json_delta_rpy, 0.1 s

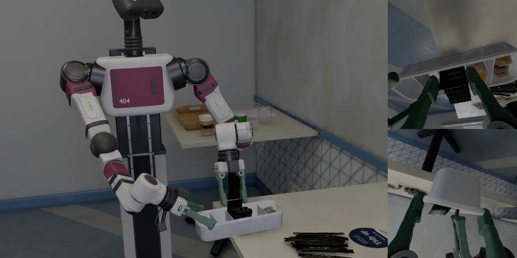R 453 154 64, -10 81 -57, -99 -12 0, 95. L 403 259 85, 35 2 -94, -11 99 -2, 49. Camera 1621 -70 640, -95 17 -25, 18 98 -4

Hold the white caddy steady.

{"right": {"grip": 0.89}, "left": {"grip": 0.63}}
